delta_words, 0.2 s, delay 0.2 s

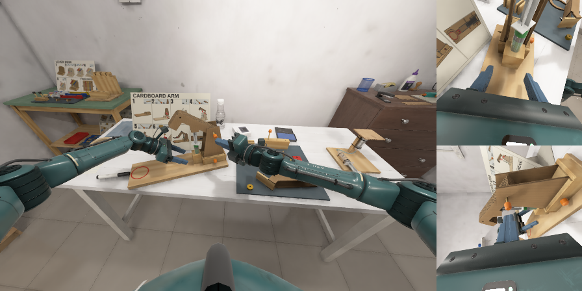R 3 332 449, -74 12 66, 24 97 9, 0. L -160 456 501, 74 62 25, 31 1 -95, 66. Base. Head 0 38. Camera 516, 0 62 79, 100 0 0

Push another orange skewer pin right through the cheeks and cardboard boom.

R right 0 L right 35 down 7 away 10 tipaway 0 B500500500
